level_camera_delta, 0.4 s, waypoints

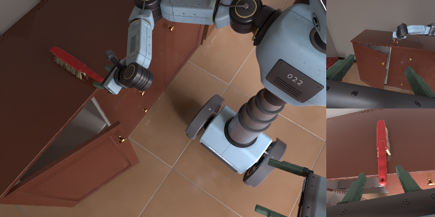R -220 788 447, -68 63 37, 47 0 88, 65. L 238 607 56, -88 25 40, 45 19 87, 110. Camera 897, 0 93 38, 100 1 0

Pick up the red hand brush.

R489514506501505502490 L500500500
